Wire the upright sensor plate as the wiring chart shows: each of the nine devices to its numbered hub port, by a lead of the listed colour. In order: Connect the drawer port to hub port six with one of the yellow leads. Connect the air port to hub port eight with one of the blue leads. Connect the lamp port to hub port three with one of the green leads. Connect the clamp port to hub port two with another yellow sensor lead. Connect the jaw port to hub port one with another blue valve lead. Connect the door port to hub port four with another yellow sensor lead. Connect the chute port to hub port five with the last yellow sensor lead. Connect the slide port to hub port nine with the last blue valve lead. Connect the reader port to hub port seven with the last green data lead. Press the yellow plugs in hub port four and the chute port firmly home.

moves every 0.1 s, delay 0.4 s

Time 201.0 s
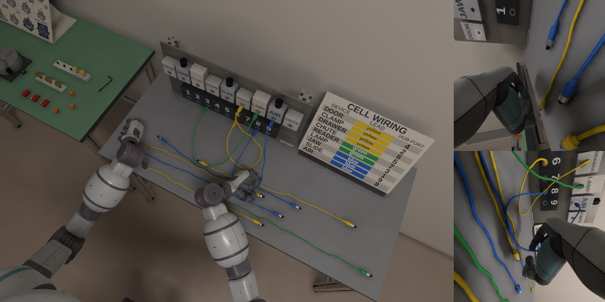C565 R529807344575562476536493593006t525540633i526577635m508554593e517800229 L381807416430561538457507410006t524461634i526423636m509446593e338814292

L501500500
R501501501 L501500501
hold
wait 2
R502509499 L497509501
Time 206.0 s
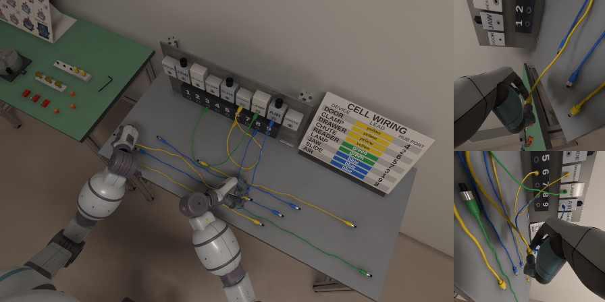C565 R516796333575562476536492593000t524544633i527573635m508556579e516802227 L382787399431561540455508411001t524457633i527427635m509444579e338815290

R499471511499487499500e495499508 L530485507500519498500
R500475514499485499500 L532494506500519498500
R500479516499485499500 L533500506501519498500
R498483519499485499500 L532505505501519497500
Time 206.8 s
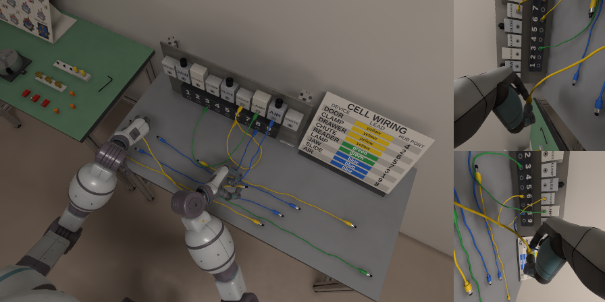C565 R511770340580560497508495600000t524544633i528573636m508556578e508802236 L406770404463562569417511445001t524457633i527427636m509444579e335808301

R497495522499484501500 L528512505500519497500
R496496523499484501500 L528513506500520497500
R496496523500484500500 L528513508500520497500
R496498523500484500500 L528514509500520497500
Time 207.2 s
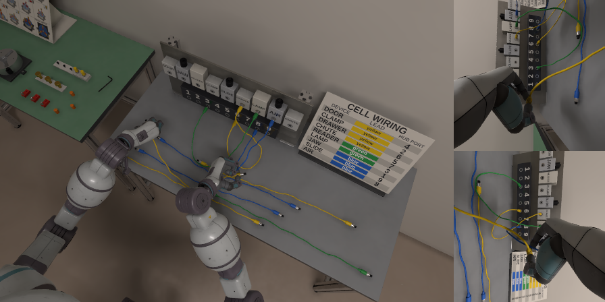C565 R509765350579560514486496599000t524544633i528573636m508556578e512799238 L419775406484562577406513470001t524457633i527427636m509444579e330806302

R497500523500484501500 L528514512500520498500
R497500523499484501500 L527514514500520498500
R497500523499484500500 L526515517500520497500
R496500524500484500500 L524516521500519497500e503482522
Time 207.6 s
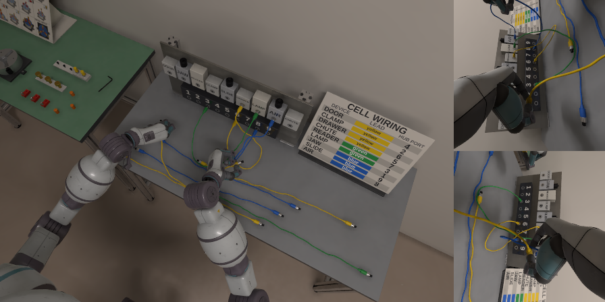C565 R507763360574560530464497593000t524544633i528573636m508556578e516796239 L432780409507562578401516496001t524457633i527427636m509444579e325801307

R495500524500484501500 L522516526500519497500e511483523
R496500525499484501500 L521516530500520497500e519483525
R496500526499484501500 L519515534500518497500
R496500527499484500500 L519516535500512498500
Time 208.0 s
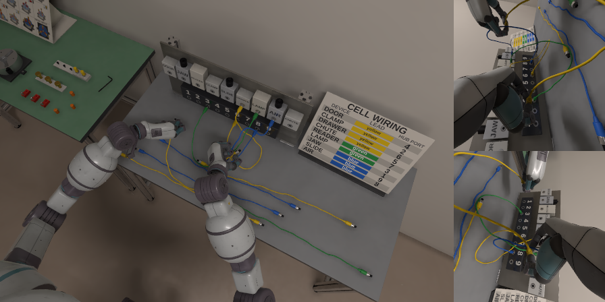C565 R505763369567560543447499585000t524544633i528573636m508556578e519792240 L443785414527562574404517520001t524457633i527427636m509444579e323795314

R496500526499484500500 L519516535500506499500
R496500524500486501500 L518515530
R497499522500488501500 L515512525
R497500517500491501500 L510509519
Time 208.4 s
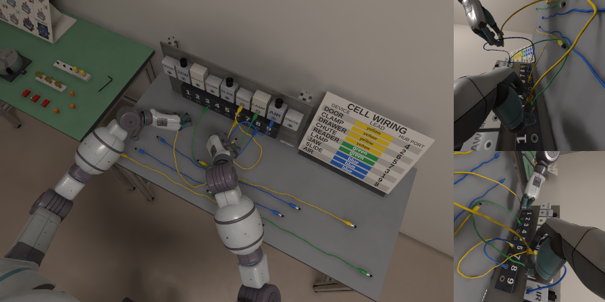C565 R502762382555561557427500569000t524544633i528573636m508556578e524785244 L453793428548560564413521545001t524457633i527427636m509444579e335787325

R497499513500493501500 L507507514
R498501507 L504504507
Rt502510495i501489494 Lt501488494i502512493
Rt501507497i500493496 Lt501492497i502508496m500500499
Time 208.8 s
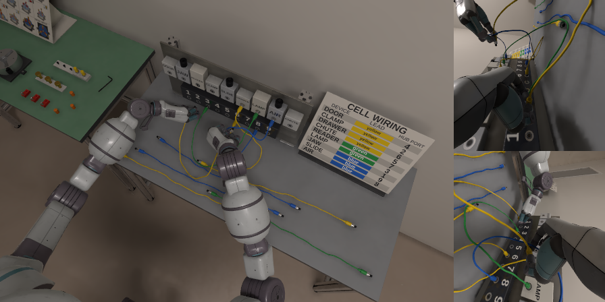C565 R501762391544561566417500556000t524544633i528573636m508556578e526780249 L459798439549560563414521547001t524457633i527427636m509444579e347784330

Lt500495498i501506497
hold
L500500501
L501500504
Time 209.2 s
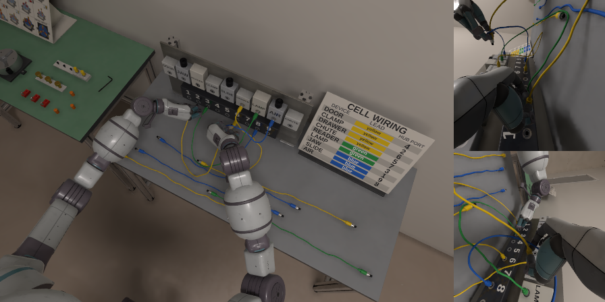C565 R500762393541562567415500553000t524544633i527573636m508556578e526779250 L460799441549560563414521547001t524457633i527427635m509444579e350784331

L502499506
L502499506
L502499505
hold
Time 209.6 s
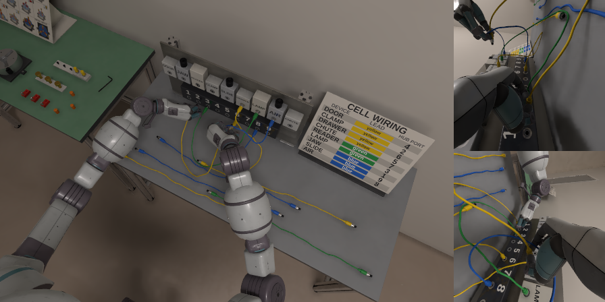C565 R500762393541562567415500553000t524544633i527573636m508556578e526779250 L460799442549560563414521547001t523457633i527427636m509444578e350783332

hold
hold
L500501501
L501501502
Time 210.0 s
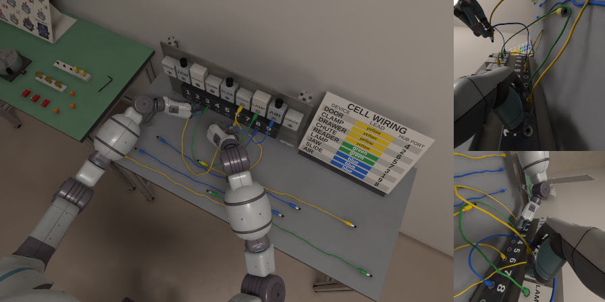C565 R500762393541562567415500553000t524544633i527573636m508556578e526779250 L461799444549560563414521547001t523457633i527427636m509444578e352782333

L501500502
L501500502
L501500502
L501500502
hold
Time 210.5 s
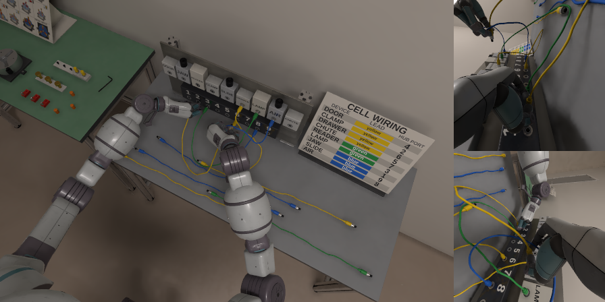C565 R500762393541562567415500553000t524544633i527573636m508556578e526779250 L461799444549560563414521547001t523457633i527427636m509444578e353782333

L501501501t501494497i501507496m500500501
Lt502492497i502508496
Lt502491496i502509495
Lt502488495i502512494
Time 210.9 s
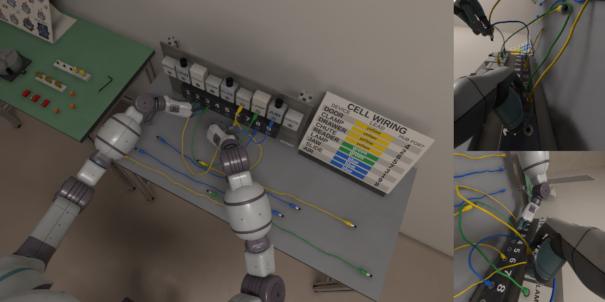C565 R500762393541562567415500553000t524544633i527573636m508556578e526779250 L462799445549560563414521547001t523457633i527427635m509444578e353781333

L501501502
Lt502486494i503513493
L501501503t502485493i503515492
Lt502484492i503515491
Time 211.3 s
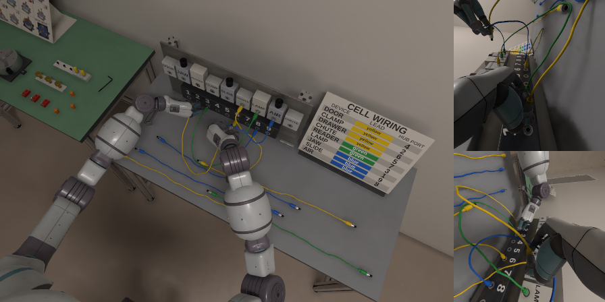C565 R500762393541562567415500553000t524544633i527573636m508556578e526779250 L462799445549560563414521547001t524457633i527427635m509444579e353781333

L502502503
hold
hold
L501502503
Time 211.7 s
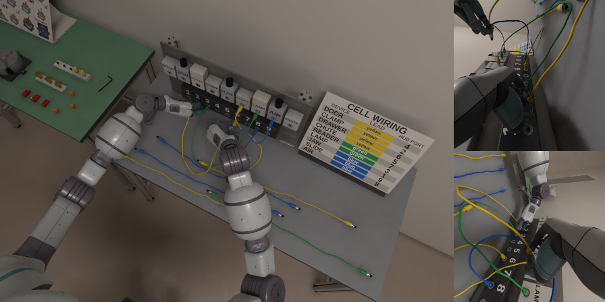C565 R500762393541562567415500553000t524544633i527573636m508556578e526779250 L462799445549560563414521547001t524457633i528427635m509444579e354781333

hold
L502502504
L502502505
L503502506
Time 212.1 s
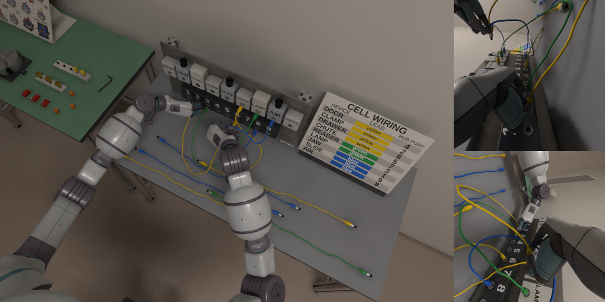C565 R500762393541562567415500553000t524544633i527573636m508556578e526779250 L462799446549560563414521547001t524457633i528427635m509444579e354781333

L504502507
L504502509
L504502509
L504502508
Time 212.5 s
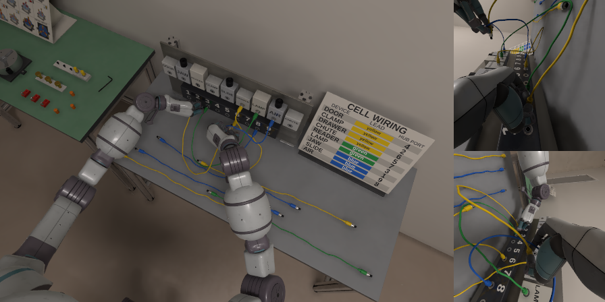C565 R500762393541562567415500553000t524544633i527573636m508556578e526779250 L462799446549560563414521547001t524457633i528427635m509444579e355781334

L504502507
hold
hold
hold
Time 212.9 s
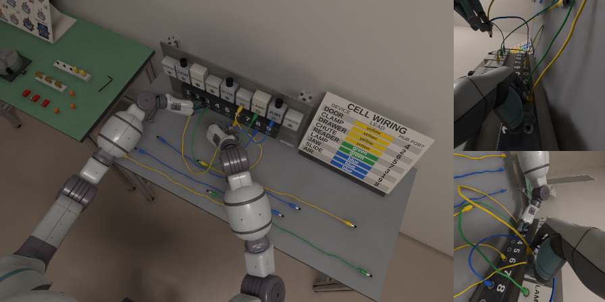C565 R500762393541562567415500553000t524544633i527573636m508556578e526779250 L463800448549560563414521547001t524457633i528427635m509444579e357780335

L500500501
L499500498
L499500498t502486494i502514493m500500499
Lt501490496i501510495
hold
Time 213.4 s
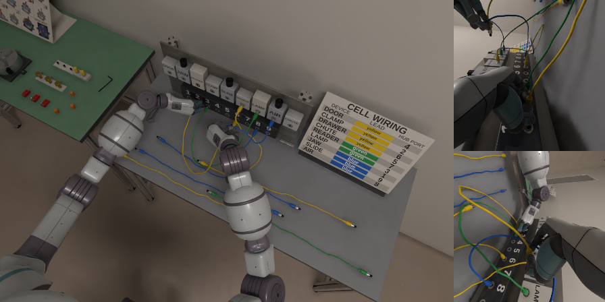C565 R500762393541562567415500553000t524544633i527573636m508556578e526779250 L464800448549560563414521547001t524457633i528427635m509444579e358779335

Lt502488495i502512494
L500499499t503487494i503513493
Lt502489495i502511494
R500500500 L500500500t500496498i500504498
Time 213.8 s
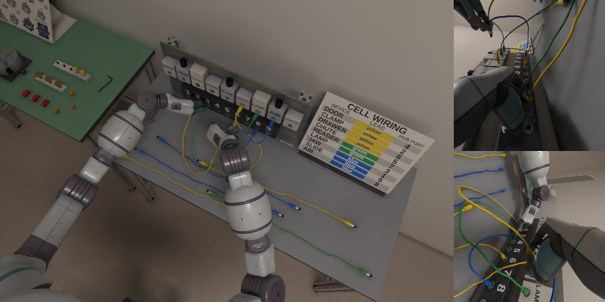C565 R500762393541562567415500553000t524544633i527573636m508556578e526779250 L463800448549560563414521546001t523456633i527427635m509444578e357779335

R499500501 L499499499t499500500i499500500
R495500504 L495494494t500501500i500499500
R490500507 L490489486t500501500i500499500
R485499510 L483484476t500501499i500499499
R481499513 L480482469t501503500i500496500m500501505
R477499515 L479482465500499500500m500502509e457509486
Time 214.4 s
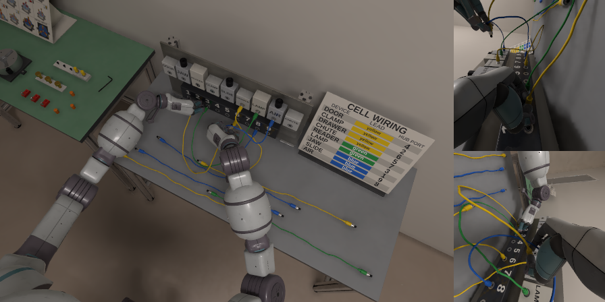C565 R499762394541562567415499553000t524544633i527573636m508556578e525779251 L463799447549560563414521547002t523458634i527426636m509444578e356780334

R475501517 L479484462500499501500m500501510
R474500520 L478485459500498502500m500501509
R475500522 L476486460501496502500
R477500523i501492496e487490521 L470486465501495502500m500500504
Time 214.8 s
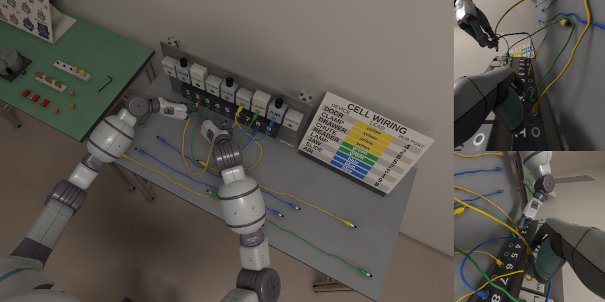C565 R493762398541562567415500553000t524544633i527573636m508556578e522779255 L456792437548560564414520546005t523459633i527424635m509445581e345783331

R478502525t502509496i502491495e495482520 L464487472501496503500
R483501528t502510495i502490495e494480521 L457489484501495503500
R488503529500499500500t502512494i502488494 L453491496501495503500
R493505528t502513494 L452494506501495504500
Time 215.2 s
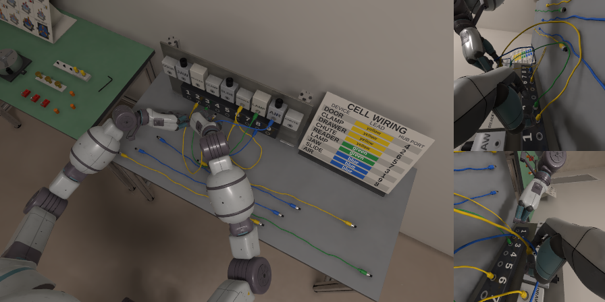C565 R483762407541562567415500553000t524544633i527573636m508556578e515777263 L447786420543560567411517541006t524461633i527422636m509446591e326786324

R497504527t502515493i503486493 L454495513501495504500
R501504524 L457496515501495503500
R504503521 L461497515500496502500
R505503518i502486492 L466496513500497502500
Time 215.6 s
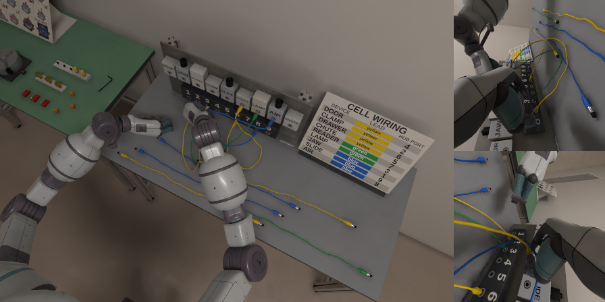C565 R476764420541562567415500552000t524544633i527573636m508556578e510769273 L426781415534561572407511534006t524461633i527422636m509446593e305782317

R504502515 L472498511
R504502511 L478498509501499501500
R504501509 L484499506
R502501505 L492499503
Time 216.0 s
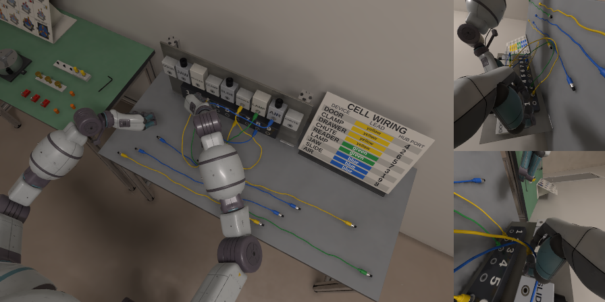C565 R478765429541562567415500552000t524544633i527573636m508556578e506765279 L409780421527562574405508529006t524461633i527422636m509446593e295777315

hold
hold
hold
hold
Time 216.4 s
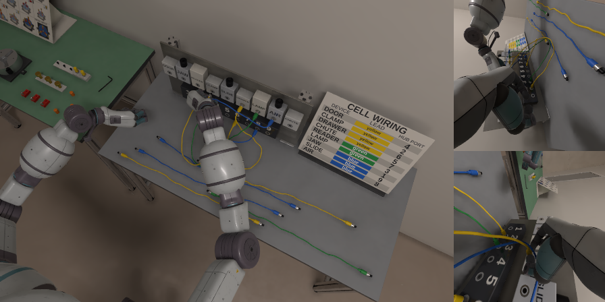C565 R479766433541562567415500552000t524544634i527573636m508556578e505763281 L402779424526561575404507528006t524461633i527422636m509446593e291774313

R500500502
R500501504
R500501504
hold
hold
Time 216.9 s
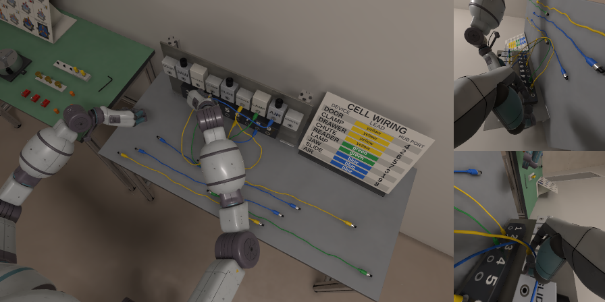C565 R479766433541562567415500552000t524544634i527573636m508556578e505763281 L402779424526561575404507528006t524461633i527422636m509446593e292774314

R499499500 L499500500
hold
hold
hold
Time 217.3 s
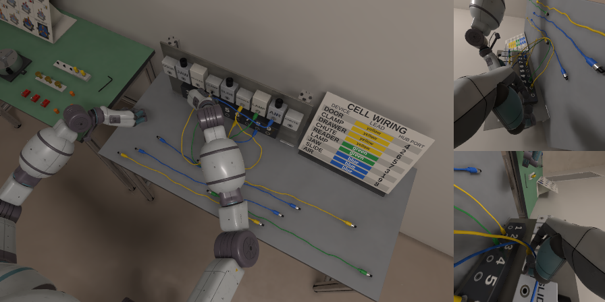C565 R480766434541562567415500552000t524544634i527573636m508556578e504762281 L402779424526561575404507528006t524461633i527422636m509446593e292774314

R500499502
R501499503
R501499503
R501500503
hold
R501500502
Rt501510496i501493497
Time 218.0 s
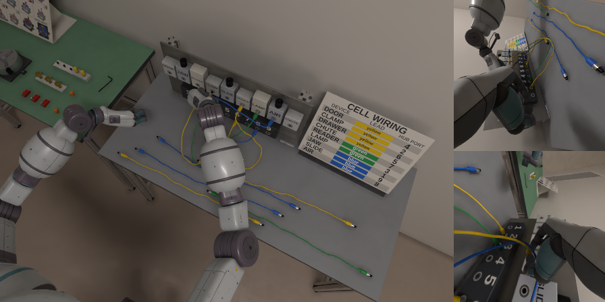C565 R480766435541562567415500552000t524544634i527573636m508556578e504762282 L402779424526561575404507528006t524461633i527422636m509446593e291774313

R500501501
Rt499498502i499501503m500498515
Rt500501502i500499503
Rt500502501i500498502
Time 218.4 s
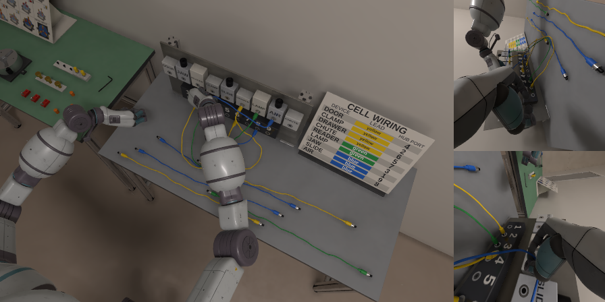C565 R480766436541562567415499552000t525550631i528565632m508556578e504761282 L402779424526561575404507528006t524461633i527422636m509446593e291774313

Rt500504500i500496500m500501503
Rt500505499i501496499
Rt500506499i501496499
hold
